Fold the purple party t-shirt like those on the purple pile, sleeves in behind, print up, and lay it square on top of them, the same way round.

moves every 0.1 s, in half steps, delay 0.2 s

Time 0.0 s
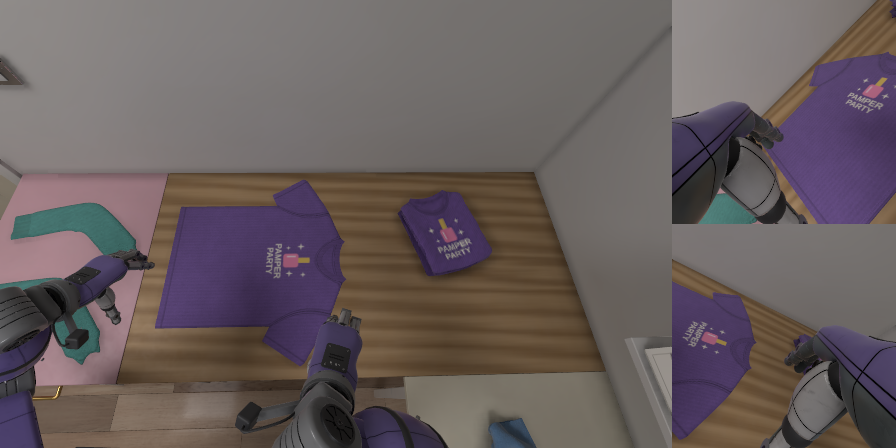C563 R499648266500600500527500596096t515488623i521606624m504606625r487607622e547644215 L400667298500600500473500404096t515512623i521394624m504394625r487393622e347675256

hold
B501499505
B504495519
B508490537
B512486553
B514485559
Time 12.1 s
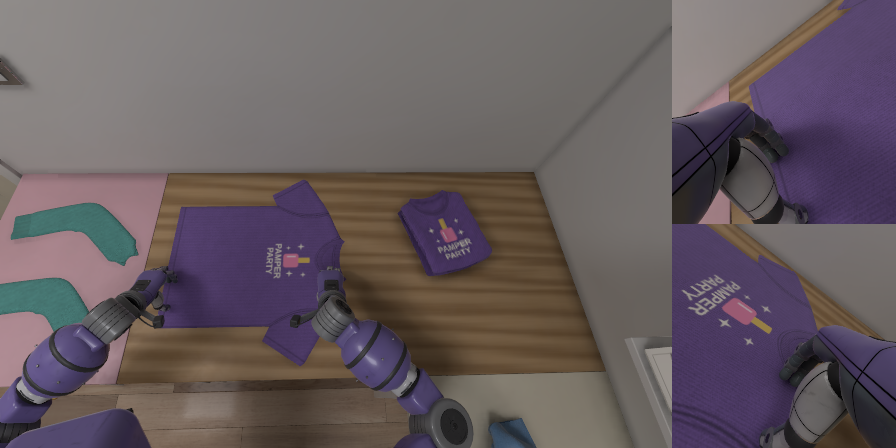C563 R497723313500600502499498600051t515515624i521579625m504582625r488579622e553688237 L392723312500600502501502400051t515485624i521421625m504418625r488421622e341695234

Rt501514496m500490499r500491500 Lt501486496m500510499r500509500
Rt499499501i500496500r500490500 Lt500500501i500504500r500510500
Rt499491504i500500501m500497501r500492500 Lt499508504i500499501r500508500
Rt499491504i500502501m500499501 Lt499509504i500498501m500501501
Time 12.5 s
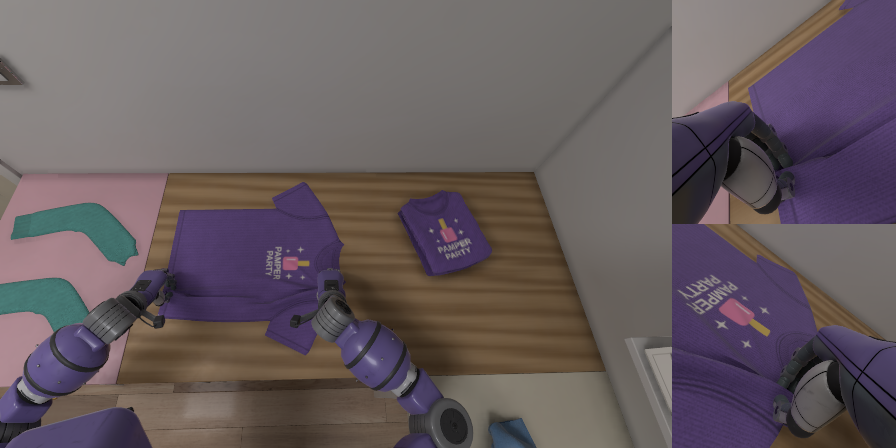C563 R497724313500600503499497600006t517545618i521561622m504569623r488571622e553689237 L392724312500600502501502400006t517456618i521439623m504431623r488429622e341695233

Rt499489504i500505502m500501501r500501500 Lt499511503i500495501m500499501r500499500
Rt499486503i500509502m500504501r500506500 Lt499514503i500491502m500496501r500494500
Rt499486503i500509502r500507500 Lt499515503i500491502r500493500
Rt499487502i500508501m500504501 Lt499514502i500493501m500496501
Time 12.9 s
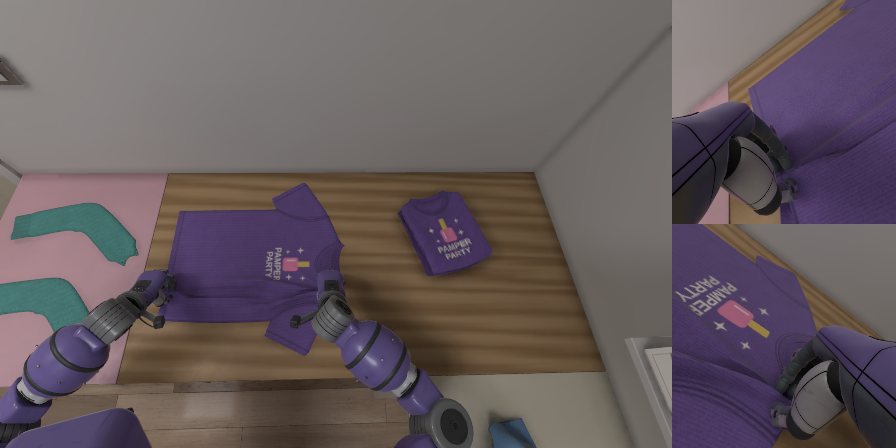C563 R497724313500600503499497600017t516534622i521564624m504568624r488567622e553689237 L392723312500600503501503400017t516466622i521436624m504432624r488433622e341695233

Rt499489502m500503501 Lt499512502i500495501
Rt500490501i500503500m500501500 Lt500511501i500498500m500499500
Rt500491501i501500500 Lt500509501
Rt501500500i500499500r500495500 Lt500501501i500502500r500505500
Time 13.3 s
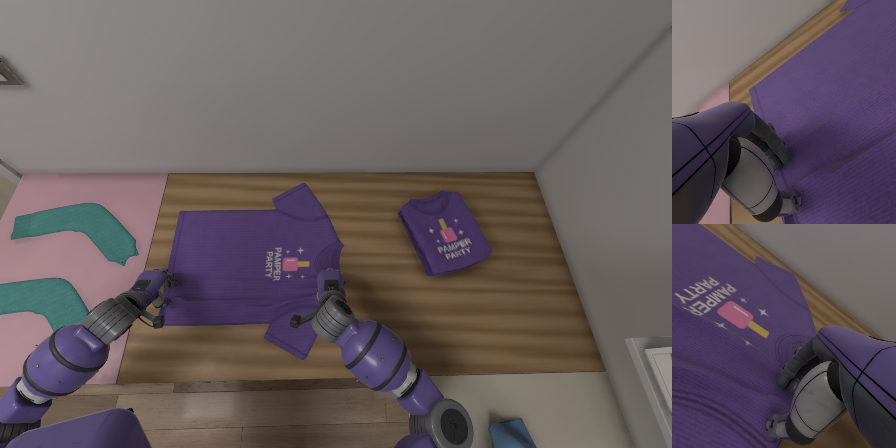C563 R497723313500600503499497600035t515523624i521573626m504573625r488573622e553688237 L392723312500600503501503400034t515476624i521427626m504428625r488427622e341695234

Rt501512498i500494499m500497499 Lt501488499i500507499m500503500r500506500
Rt502525494i499488497m500494498r500495500 Lt502476494i500513497m500506498
Rt503534488i499483495m500491497 Lt504467488i500518494m500509497
Rt503527489i500485496m500492498r500498500 Lt503473489i499516495m500510497r500503500
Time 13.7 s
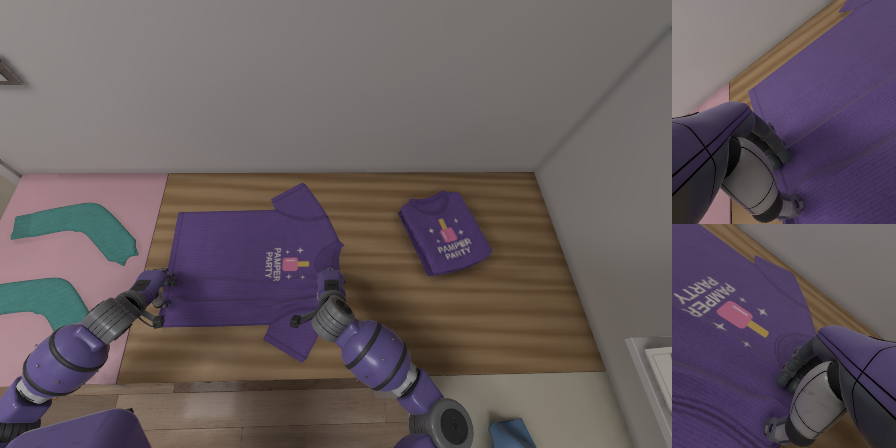C563 R497723313500600503499497600029t515526624i521570625m504571625r488569622e553688237 L392723311500600502501502400029t515474624i521431625m504429625r488432622e341695234

Rt502516493i500489497m500493499r500497500 Lt502485494r500504500
Rt501509497r500496500 Lt501491497i499508498m500504500
Rt501511495i499488496m500494499r500496500 Lt502487495i500512497m500505500r500504500
Rt501513495i499486496m500494499r500496500 Lt502486494i500513496m500506499r500504500
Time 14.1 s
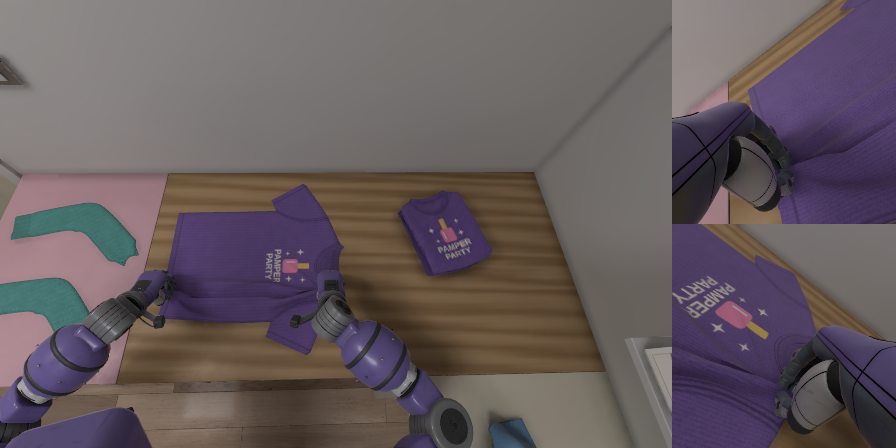C563 R497724313500600503499497600000t517548618i521562623m504563623r488565622e553689237 L392724312500600502501502400001t516454619i520440623m504438622r488436622e341695233

Rt501514494m500493499r500497500 Lt502484492i500515495m500507498r500504500
Ri500484495m500493498r500497500 Lt502483491i500516494m500507498r500504500
Rt502516492i500483494m500492497r500497500 Lt502482491
Rm501492497r500497500
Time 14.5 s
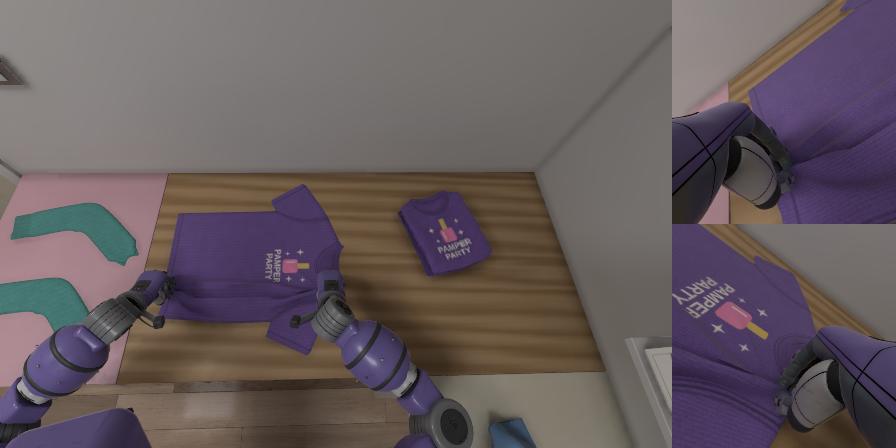C563 R497723313500600503499497600000t517548619i520562624m504561624r488561622e553689237 L392724312500600503501503400000t517454620i521440624m504440623r488440622e341695233

Rt502517491i499482493 Li498517494m500507498
Rm501492497r500498500 Lt501481491r500501500
Rm500492497
Rt502518491 Lt502480490i499518493m501507497r500502500
Rm500492497 Lt502479490i499519493m501508497
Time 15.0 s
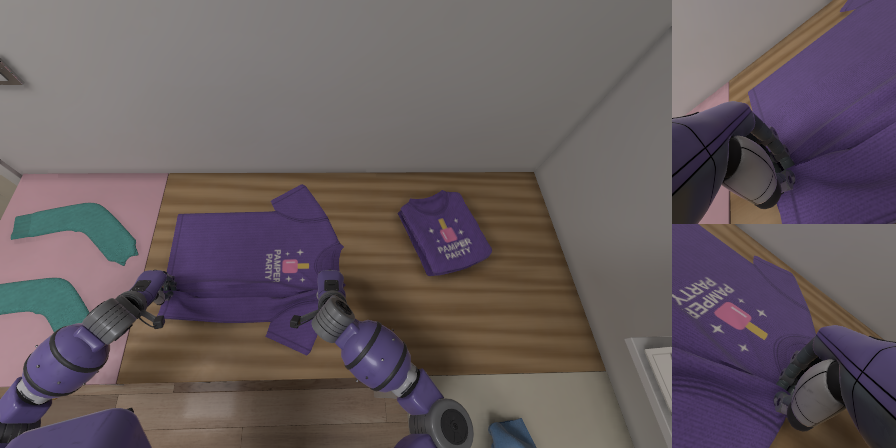C563 R497723313500600503499497600000t517548619i520562625m504560624r488557622e553689237 L392723312500600503501503400000t517454620i520440625m504441624r488444622e341695233

hold
Ri500481493r500499500 Lr500501500
Lt503478489i500520492m500508497r500502500
Li501521492
Rt502519490i500480492m500491496r500499500 Lm500509496
hold
Lt501477487m501509496r500501500
R500500500 L500500500
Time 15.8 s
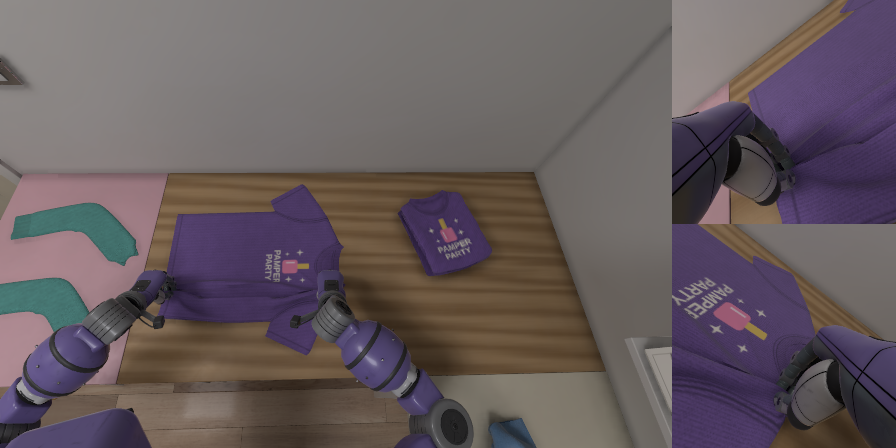C563 R497723313500600503499497600000t518548620i522561625m504559624r488556622e553688237 L392723312500600503501503400000t518455621i523440626m503443624r488446622e341695233

R500492503r500499500 L500492503
R500484507 L501484506
R501478508 L500476507
R501474508t501519490 L498472509502500501500
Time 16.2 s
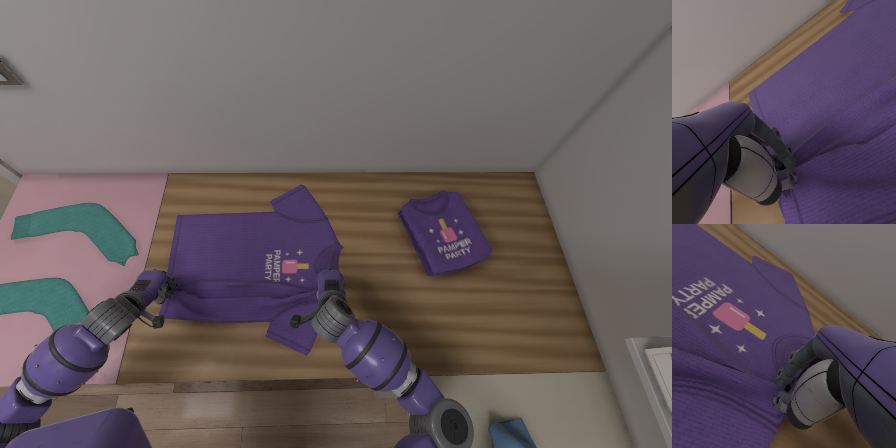C563 R497722313500600503499497600000t518548620i523561625m504557623r488555622e553688238 L392722312500600502501502400000t519455621i524441626m504446623r488447622e341694234

R500472510e497484510 L499472512
R500468513502500501500e497482510 L499470514
R501468516503500500500 L499468514503500500500
R501468516503500500500t501519489 L499468517t500477488
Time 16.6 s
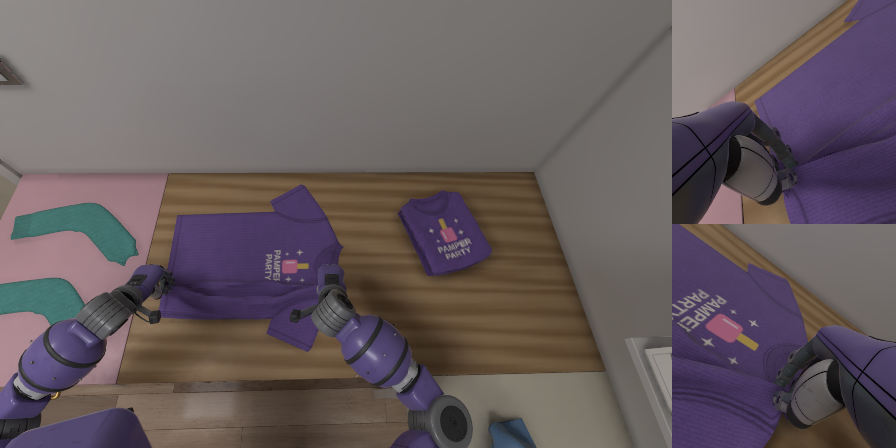C563 R497716315500600503499497600000t518548620i523561625m504556623r488555622e552685240 L392716314500600503501503400000t519455621i524440626m504446623r488447622e342692237

R501466518504500501500 L498466519503500500500
R501466521504500501500 L498466519504500501500i496521492
R501464521506500499500 L498464519506500499500
R500462523506500499500 L499462522506500499500t500476487i495521491m500506498r500501500
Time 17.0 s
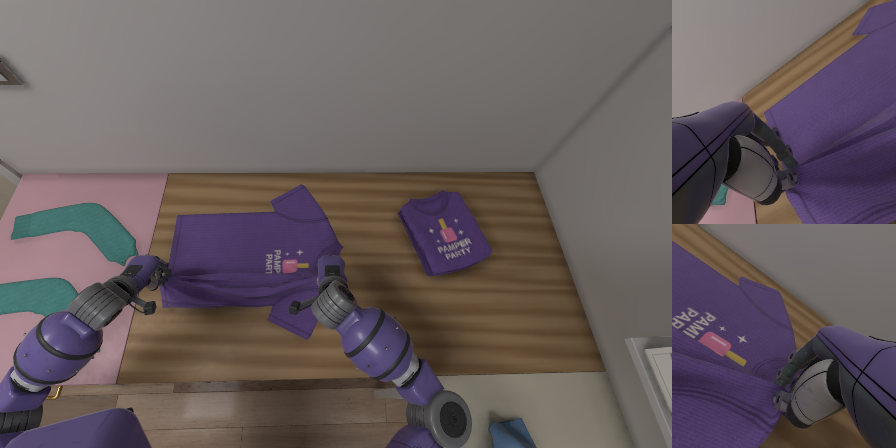C563 R497709319500600505499495600000t518549620i523561625m504556623r488555622e551683242 L392709318500600505501505400000t519454621i524440626m504446623r488447622e344689240

R500464523506500499500 L499464524504500501500
R501462526506500499500 L499462527504500501500i494521491
R501464526504500501500 L499464527506500499500
R499464527504500501500 L499466527507500500500i498522490r500501500
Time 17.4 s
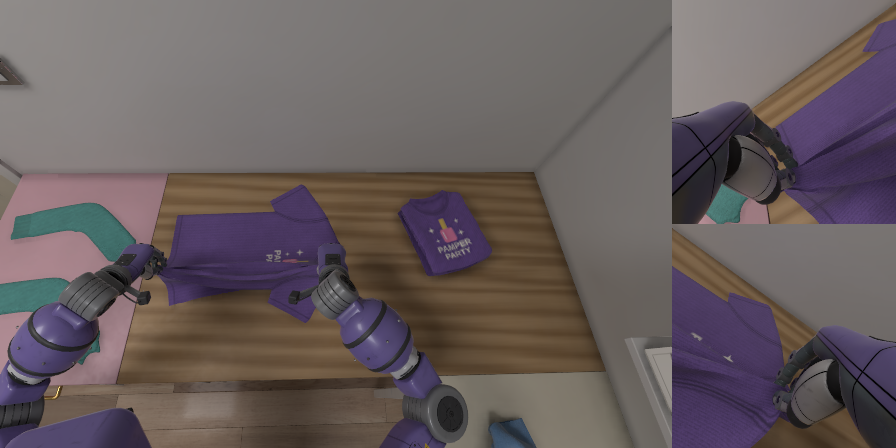C563 R498701324500600509499491600000t518549620i523561625m504556623r488555622e548680246 L391701323500600509501509400000t517454621i522441626m503446624r488448622e346686244

R501464528506500499500 L499464527
R499466527506500499500 L499466527504500501500m501507497
R501468528506500499500 L498466529506500499500i494521491
R500472530506500499500 L498472529506500499500t502477488
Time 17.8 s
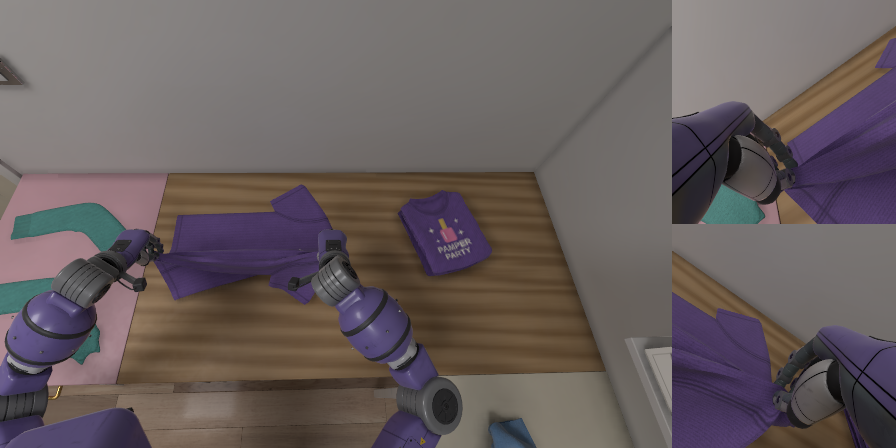C563 R498693331500599513499487599000t518549620i523561625m504556623r488555622e545677249 L391693329500599512501512401000t517453621i526442626m503446624r488449622e350683248

R500472530504500501500e487480513 L500472530506500499500
R499472527504500501500 L499474527504498501500t505477488i503524490
R499474527506500499500 L499474527504498501500
R501478526504500501500 L499478527504500501500
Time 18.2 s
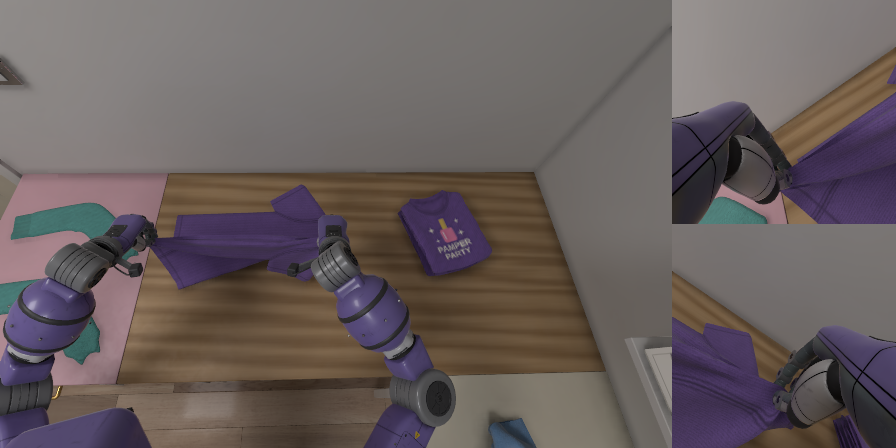C563 R498687337500599516499484599000t518549620i523561625m504556623r488555622e542673253 L391687336500599516501516401000t514453621i516439626m503445625r488449622e353680252

R501480526504500501500 L501480526504500501500m502508496
R502482524 L500482523504500501500
R499484522504500501500 L500484520504500501500e507484508
R498486519 L498488519
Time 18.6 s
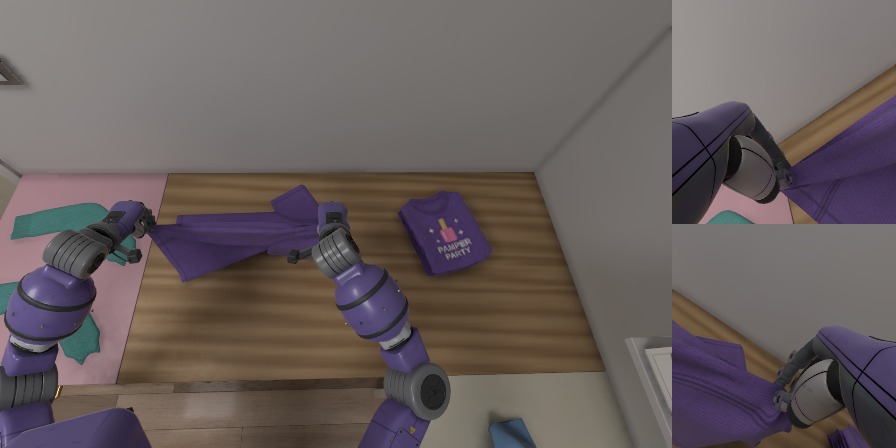C563 R498682343500598519499481598000t518549620i523561625m504556623r488555622e538671255 L391682342500598519501519402000t514453621i516439626m503445625r488449622e357677254

R501490516503500500500 L498488516503500500500
R501492511 L500492510
hold
hold
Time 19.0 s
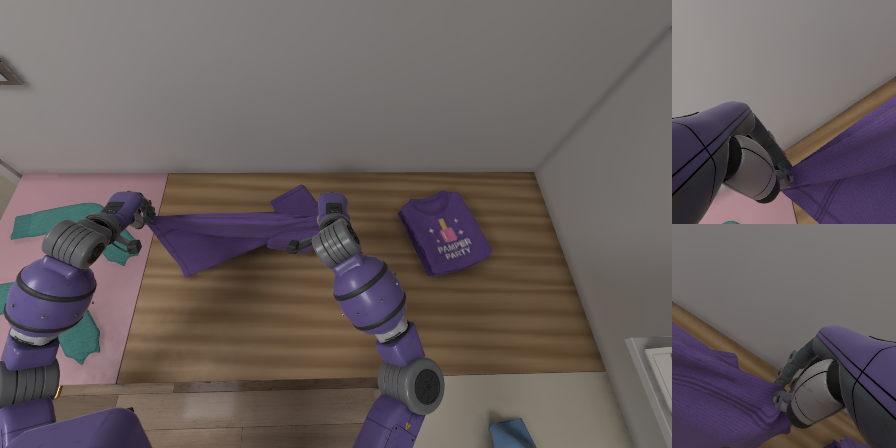C563 R498679347500598520499480598000t518549620i523561625m504556623r488555622e536670257 L391679346500598521501521402000t515453621i517439626m504445625r488449622e358674256

hold
hold
hold
hold
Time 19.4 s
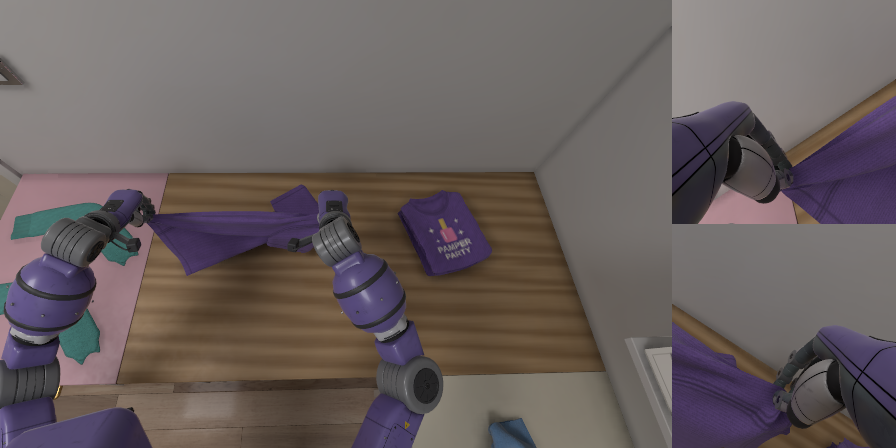C563 R498679347500598521499479598000t518549620i523561625m504556623r488555622e536670257 L391679346500598521501521402000t515453621i517439626m504445625r488449622e358674256

hold
hold
R500500500
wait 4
R499506494 L499506494
R500510487 L500510487
R500516480 L501516483
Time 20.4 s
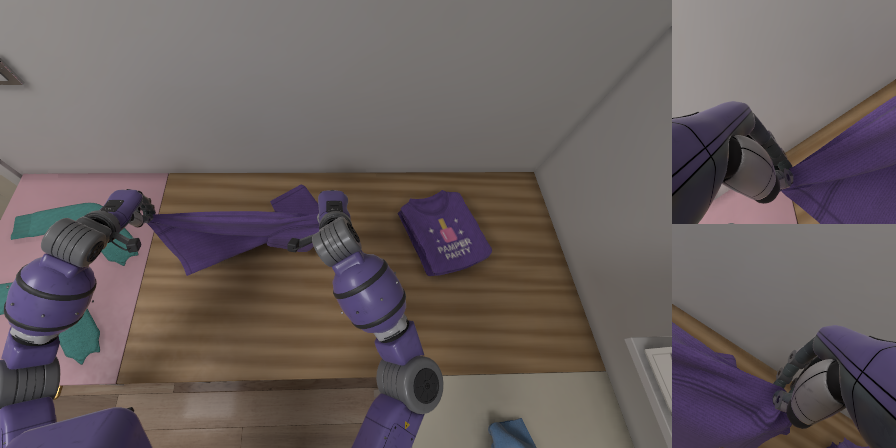C563 R498679347500598521499479598000t518549620i523561625m504556623r488555622e536670257 L391679346500598521501521402000t515453621i517439626m504445625r488449622e358675255

R500518477 L501518478503500500500
R501522476503500500500 L499522474
R501524473 L499522472
R500528470 L500526470
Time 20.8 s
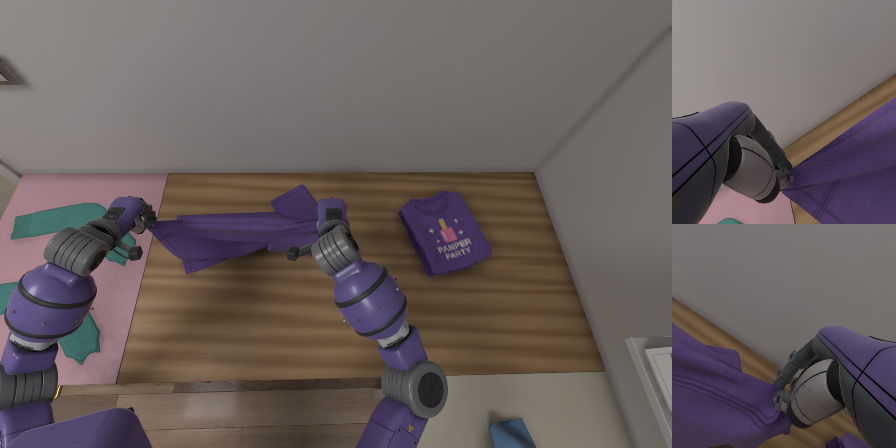C563 R498683343500598521499479598000t518549620i523561625m504556623r488555622e540673254 L391683342500598522501522402000t515453621i517439626m504445625r488449622e354679252

R500530467t501519490 L502530468500500500500
R500530467500500500500 L502532468
R501532466502500501500 L501532466503500500500
R501534466i496480492m501494498r500499500e525512474 L501534466
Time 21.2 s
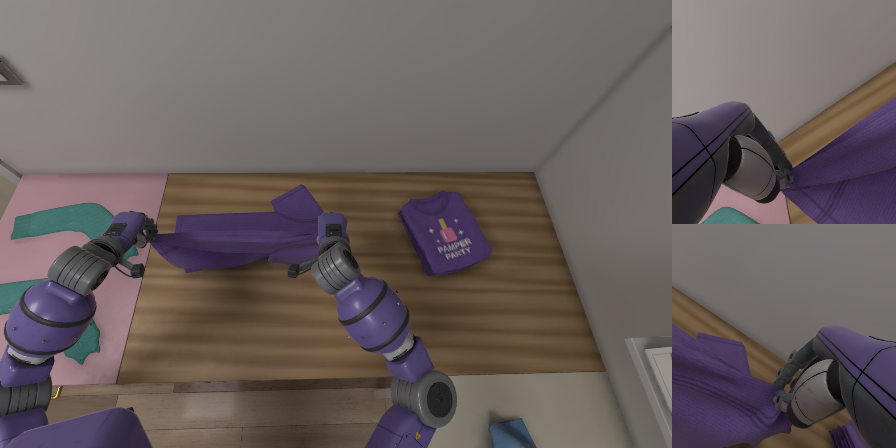C563 R497689336500597523499477597000t518549620i523561625m504556623r488555622e545678249 L391689335500597523501523403000t515453621i517439626m504445625r488449622e349683248

R500534464 L501536466
R500536464501500498500i497479492 L501536466500500500500
R500538464503500500500t502519489m500493497 L500536464
R500536464t502520489 L500536464503500500500
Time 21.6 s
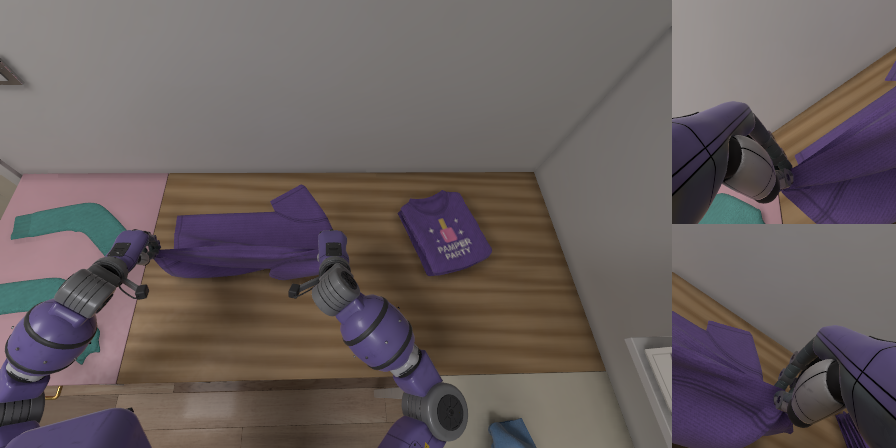C563 R497696328500597524499476597000t517549620i519562626m504556624r488554622e550681243 L392696327500597524501524403000t515453621i517439626m504445625r488449622e344688241

R501536466502500501500i501478491 L501536466
R500536467 L501536466
R502536468503500500500r500499500 L502536468502500501500e480510470
R499536472 L501536473e481506473
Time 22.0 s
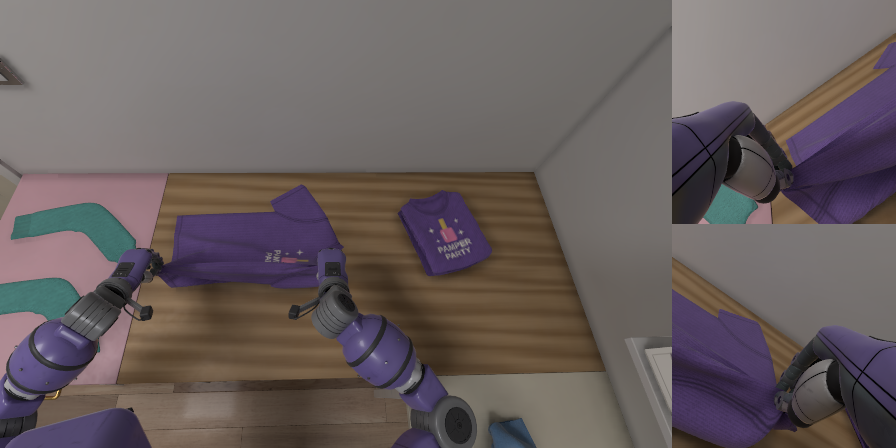C563 R497704321500597526499474597000t518549620i521561626m504556624r488554622e555684237 L392704320500597526501526403000t515453621i517439626m504445625r488449622e340692234

R498536476 L501536476501500498500
R500534480500500500500 L500534480
R499532484 L502534484500500500500
R499532489e506504489 L501532488
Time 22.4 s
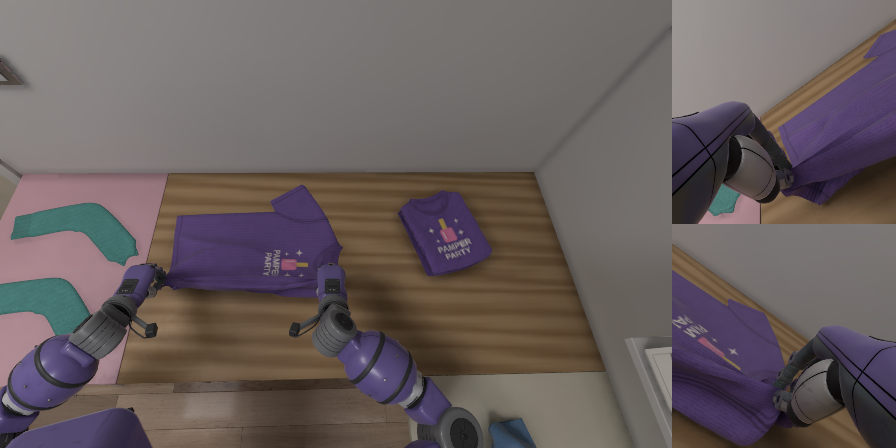C563 R497712315500596527499473596000t518549620i523561626m504555624r488553622e557687232 L392712314500596527501527404000t515453621i517439626m504445625r488449622e337694229

R500530490 L500530490
R500524493 L500526493
R499520494 L501520496i503523491
R500512497t499511494i497485494m501497498r500503500 L500512497t503486493i503519493m500504497r499497500
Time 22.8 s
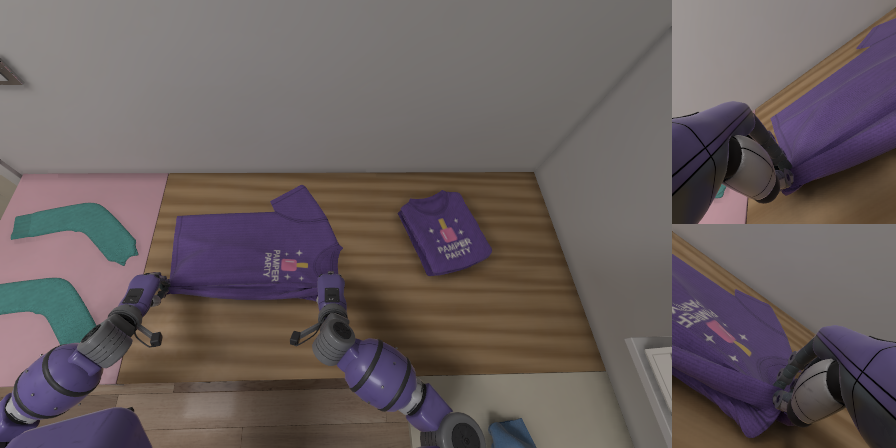C563 R497718312500596527499473596000t518549620i523561626m504555624r488553622e558689230 L392719311500596527501527404000t515453621i517439626m504445625r488449622e336696226

R498504499t498494501i498495498m500504501r500508500 Lt500504500i502506497m500496499r500492500
Rt497482504i499503500m500509502r500511500 Lt497517503i498497499m500490501r500487500
Rt497480504i500504499m500509501 Lt497519503i499495499m500489501
Rt498482503i500506500r500505500 Lt497518503i500493500m500491501r500493500
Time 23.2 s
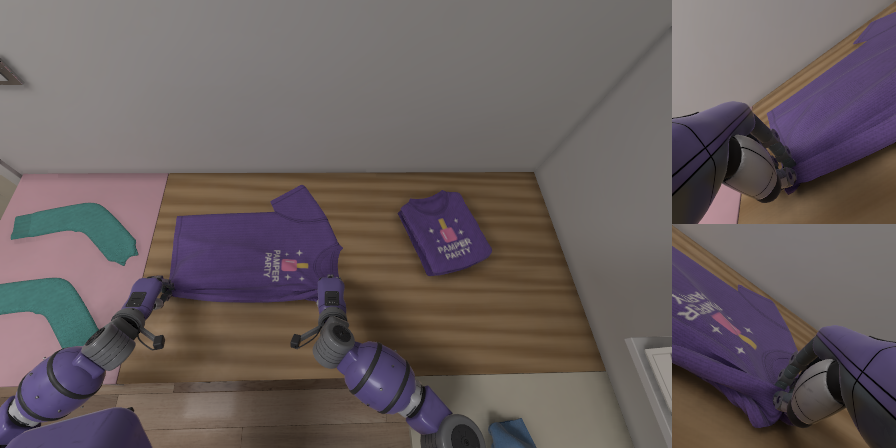C563 R497721312500596527499473596000t517546621i521560625m504557624r488558622e558689230 L392721311500596527501527404000t517455621i522440626m504444624r487444622e336696225

Rt499493501i500503500m500502500 Lt499507501i500497500m500497500
Rt500499500 Lt500501500
Rt500499500i500503500m500503500r500504500 Lt500501500i500498500m500499500r500497500
R500496500t500493500i500508500m500508500r500509500 L502496501t500507500i500492500m500493500r500492500
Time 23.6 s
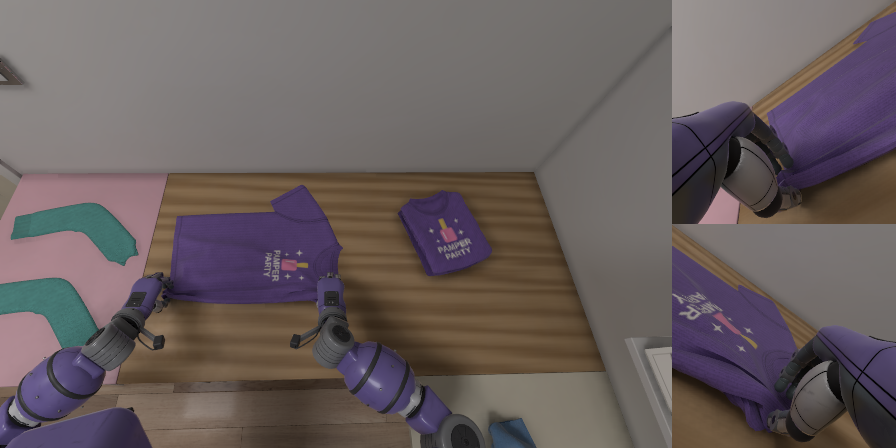C563 R497721312500596527499473596023t515527624i521565625m504565625r488565622e558689230 L392721311500596527501527404024t515473625i521435625m504434625r488435622e336696225

R500492500t500497500i500502500m500503500r500503500 L500492500t500502500i500497500m500498500r500497500
R501486496t500494500i500506500m500506500r500506500 L501484496t500506500i500494500m500494500r500494500
R500478493497500500500t500498500i500502500m500502500r500502500 L500476493497500500500t500502500i500499500m500498500r500498500
R502466491493500500500t500495500i500505500m500505500r500505500 L500468490493500500500t500505500i500495500m500495500r500495500
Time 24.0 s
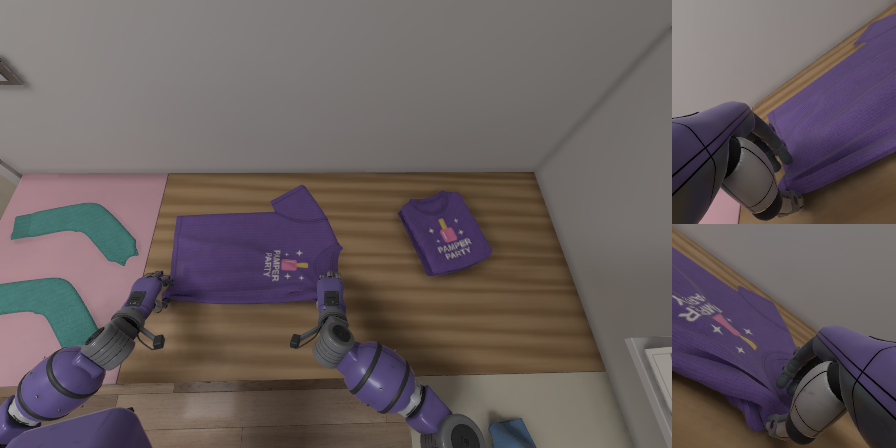C563 R497719312500596527499473596031t515524624i521570625m504570625r488571622e558689230 L392719311500596527501527404032t515476625i521430625m504430625r488430622e336696226

R500460493491500498500 L499460492492500501500
R499454494490500500500 L499454494490500500500
R498450499490500500500 L501450498490500500500
R501450506490500500500 L501448506490500500500
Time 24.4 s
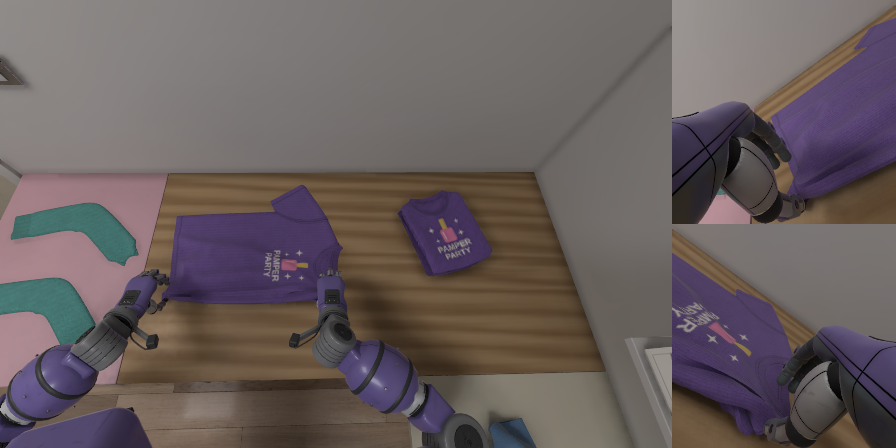C563 R497712310500597523499477597040t514519624i521575625m504575625r488575622e558685232 L392712309499597523501523403041t515481625i521425625m504425625r488425622e336692229

R501450508487500500500 L500450510488500499500
R500454510487500500500e486472527 L500454513487500500500e514472534
R499456514490500500500 L500456513490500500500
R501464516493500500500 L500464513493500500500
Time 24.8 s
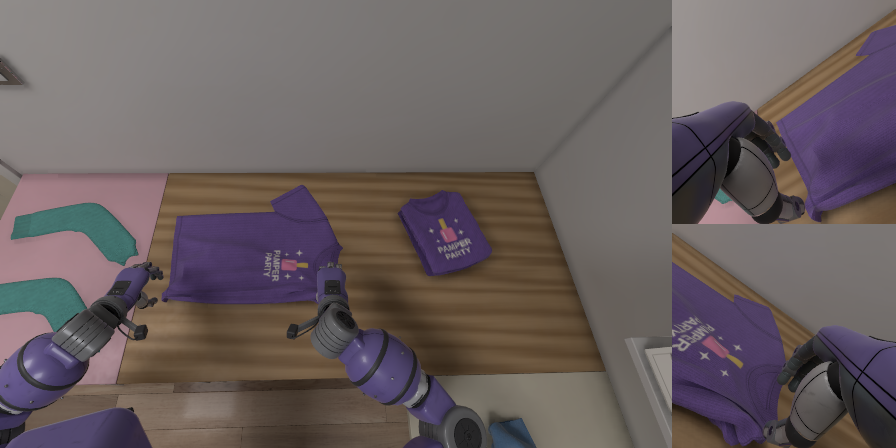C563 R497701311499599514499486599041t514519624i521575625m504575625r488576622e555680238 L392701310500599515501515401041t515481624i521425625m504425625r488425622e339687236

R500474513494500498500 L500474513494500501500
R500486507 L501486508
hold
L498500499500500500500
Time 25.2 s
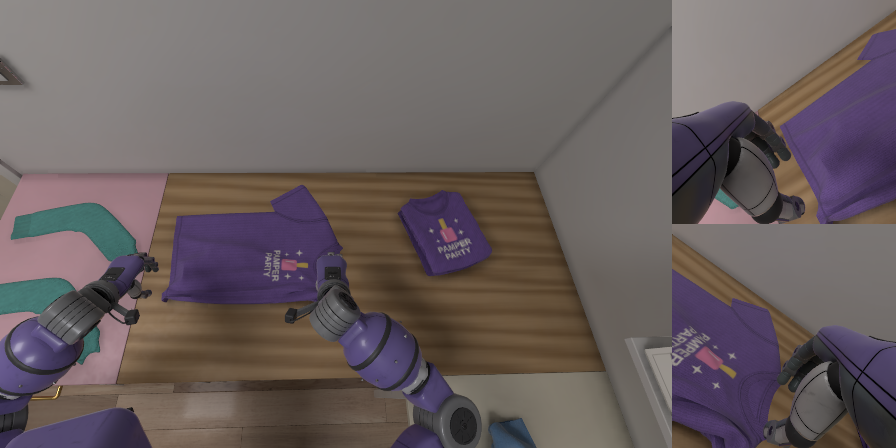C563 R497694313500600509499491600041t514519624i521575625m504575625r488576622e552677242 L392694312500600509501509400041t515481624i521425625m504425625r488425622e342684240

hold
B501500500
B509501500
B523503500
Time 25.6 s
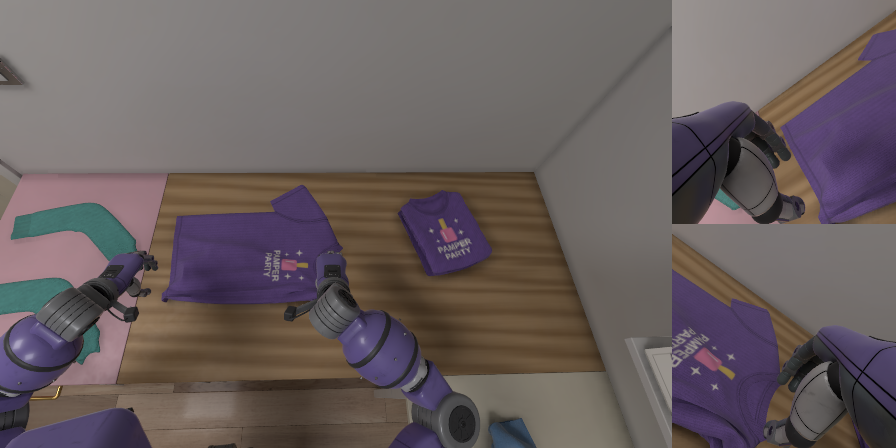C563 R497694313500600509499491600041t514519624i521575625m504575625r488576622e553677242 L392694312500600509501509400041t515481624i521425625m504425625r488425622e342684240

L500504507 B538505501
B549507501
B553507501
B551507501
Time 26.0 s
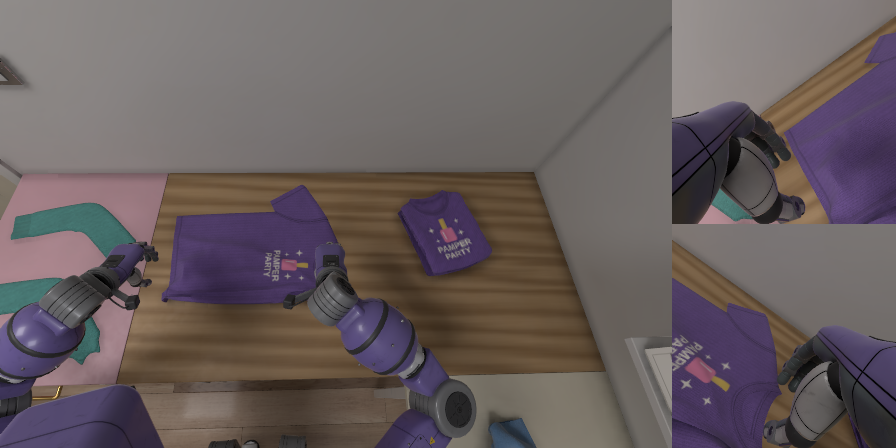C563 R495694325500600509499491600041t514519624i521575625m504575625r488576622e550677257 L390694323500600509501509400042t515481624i521425625m504425625r488425622e340684255

B544506501
B530504501
B514502501
hold
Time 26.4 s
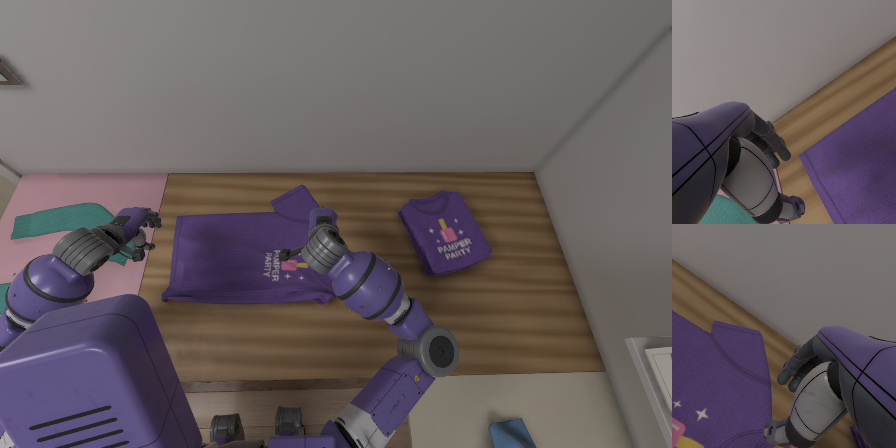C563 R492695347500600508499492600041t514519624i521575625m504575625r488576622e547677276 L387695345500600509502509400041t515481624i521425625m504425625r488425622e337684273

hold
hold
hold
hold
